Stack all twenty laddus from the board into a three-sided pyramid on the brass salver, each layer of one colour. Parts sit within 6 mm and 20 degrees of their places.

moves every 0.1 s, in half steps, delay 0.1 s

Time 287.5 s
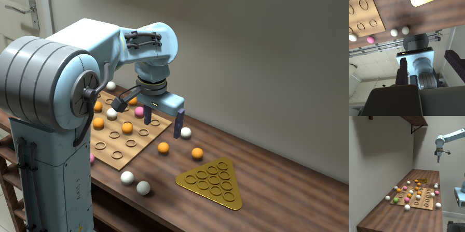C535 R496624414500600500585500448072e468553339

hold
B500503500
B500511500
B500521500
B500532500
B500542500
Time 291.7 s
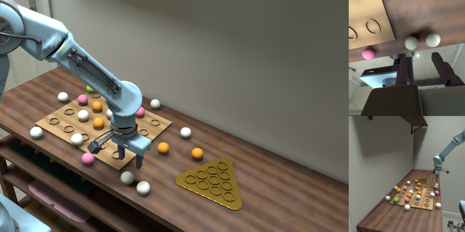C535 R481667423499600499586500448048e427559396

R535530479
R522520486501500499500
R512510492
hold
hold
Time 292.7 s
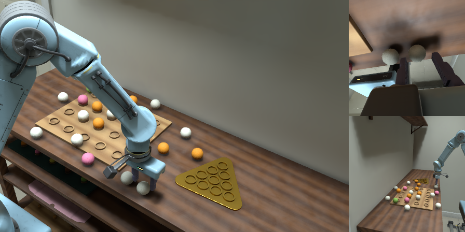C535 R489680417500600500586500448048e439564399

R501520499
R503514497
hold
R501502499
R500502500500500500485
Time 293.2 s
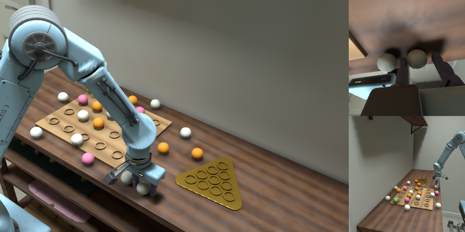C535 R490683416500600500586500448048e443567400

hold
R500500500
hold
hold
hold
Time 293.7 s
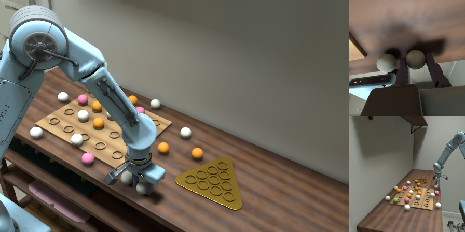C535 R490684416500600500586500448035e443567400

R500482500
R501462501500500500497
R508446503
R522442510
R548450524
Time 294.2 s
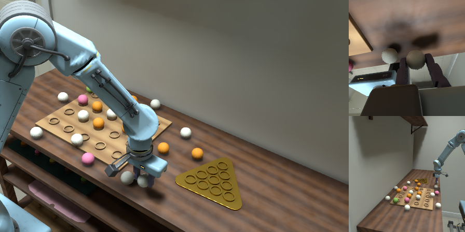C535 R491675417500600500586500448035e439564398

R574464538
R588480545
R591488545
R591494545
R592498544
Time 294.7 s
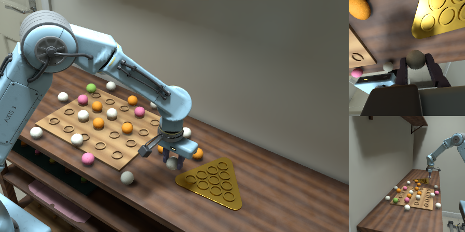C535 R510668426499600500586500448035e446569403

R594500545
R594502545
R594506545
R588510542
R577514538
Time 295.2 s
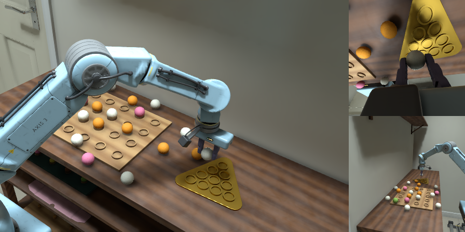C535 R538668439499600500586501448035e464586411

R562516531
R547514523
R532510515
R515504508
R504502502
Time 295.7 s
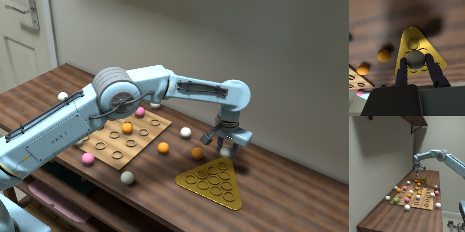C535 R551672446499600500586501448035e476604415

hold
hold
R497520500
R494542500
R496546501
R499534501
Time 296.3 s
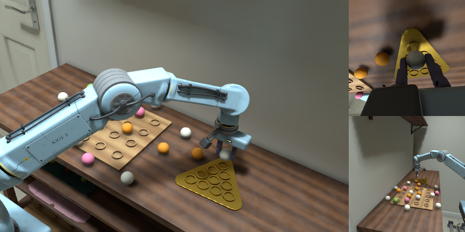C535 R551677446500600500586500448035e477606416

R500524500
R500518500
R500508500
R500504500500500500513
hold
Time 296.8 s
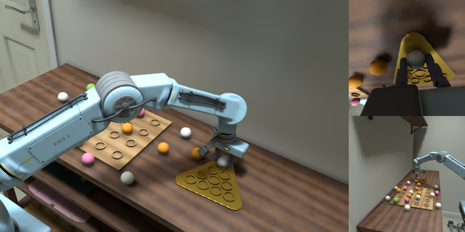C535 R550683446500600500586500448035e478608416

hold
hold
hold
hold
R499480501
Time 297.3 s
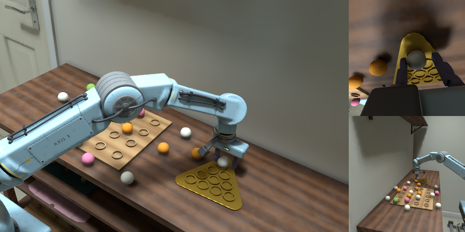C535 R550683446500600500586500448048e478608416

R493460501
R482448498
R467448490
R442462482
R418482477
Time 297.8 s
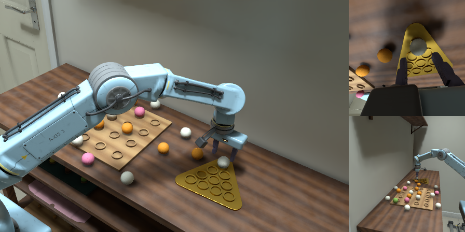C535 R546673445500600500586500448048e473599415

R404492473
R398496470
R396498470
R394500468
R396502467
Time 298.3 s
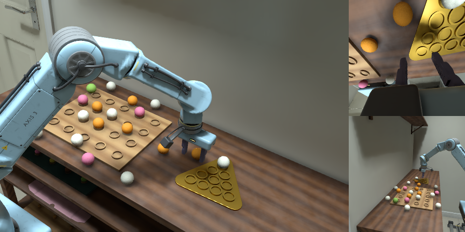C535 R524670439500600500586500448048e455578409

R393504470
R394508471
R397510469
R405512472
R421512477
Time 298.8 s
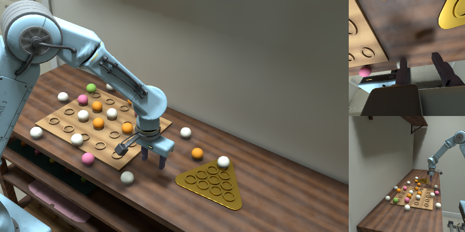C535 R492672429500600500586500448048e437565402

R440512484
R458508486
R478504493
hold
hold
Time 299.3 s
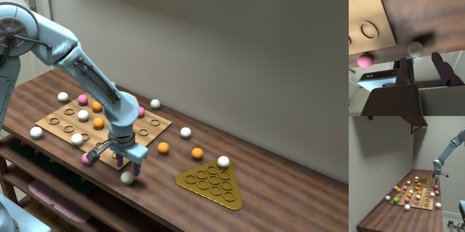C535 R477674425500600500586500448048e429561399

hold
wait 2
R500520500
R501540499
R501540499
R500530497
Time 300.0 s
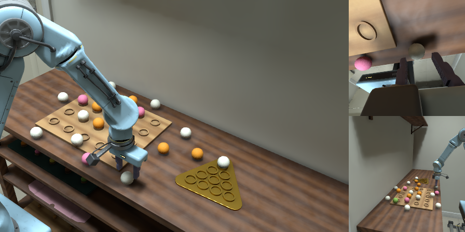C535 R477678425500600500586500448048e432562401

R501520499
R504514499
R501508499
R501504499
R500502500
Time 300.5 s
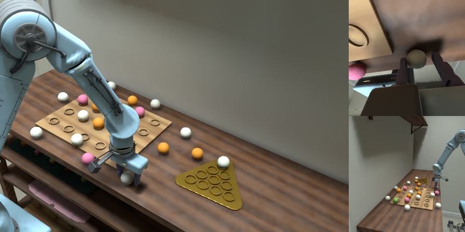C535 R478683425500600500586500448048e436564403

R500500500500500500486
hold
hold
hold
R500500500500500500494
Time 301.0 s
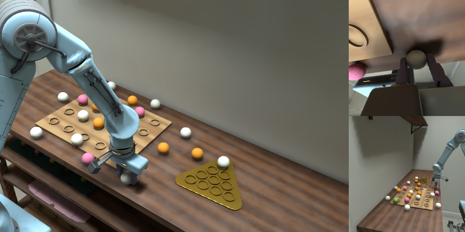C535 R478684425500600500586500448037e436564403

hold
hold
R500482500500500500508
R501462499
R511444501
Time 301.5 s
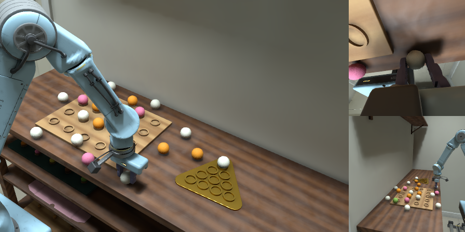C535 R478682425499600500586501448035e435564403

R529440506
R562450509500498500500
R591464512
R605480516500498500500
R607490518
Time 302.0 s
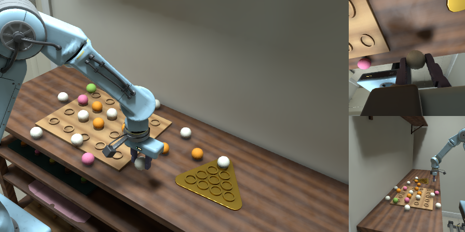C535 R491669426500600500586500449035e435563400

R609496518500498500500
R608498516
R610500515500498497500
R608502516500498497500
R609508518
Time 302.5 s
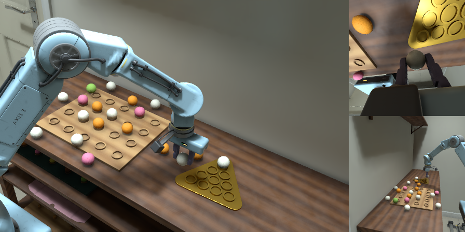C535 R520667431500600500587500451035e453575405

R604512517500498500500
R590518514
R572522511501498499500
R550520509
R537514505
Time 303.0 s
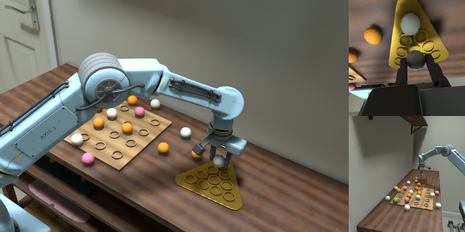C535 R546671435500600500588500452035e472594409

R518508502
R506502500
hold
hold
R501520501
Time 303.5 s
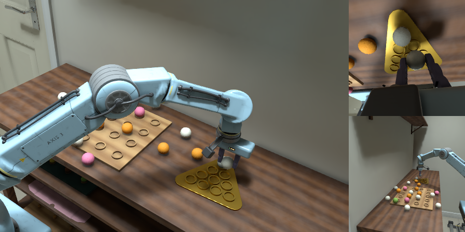C535 R551673435500600500588500452035e476600410

R500538503
R500540503
R500530500
R500520500
R500514500
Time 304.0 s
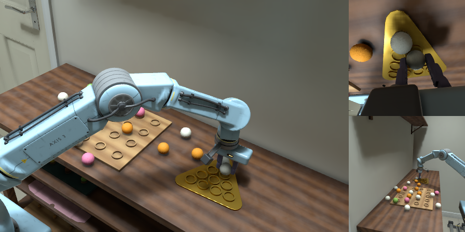C535 R551680436500600500588500452035e477602410

R500506500
R500504500500498500513
hold
hold
hold
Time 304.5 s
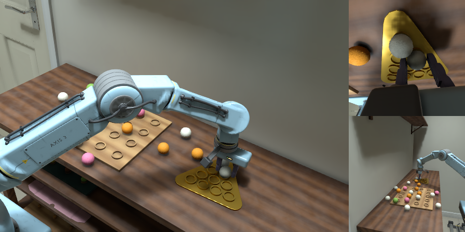C535 R551683436500600500588500453044e478603410

hold
hold
R499484501
R497466503500502500500
R492450509500506500500
R486446520500510500500
